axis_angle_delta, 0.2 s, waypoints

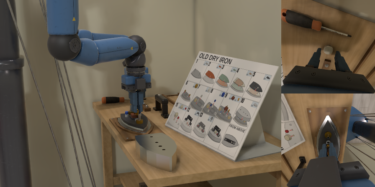R 318 -49 879, 0 0 -100, -99 -16 0, 11. L 409 308 842, 0 0 -100, 100 10 0, 46. Base. Camera -77 -1615 1296, 25 94 -22, 97 -26 -3

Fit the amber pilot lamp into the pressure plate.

right position: 0.0 0.0 -1.0; gripper: 0.0
left position: 0.0 0.0 0.0
base: 0.0 0.0 0.0
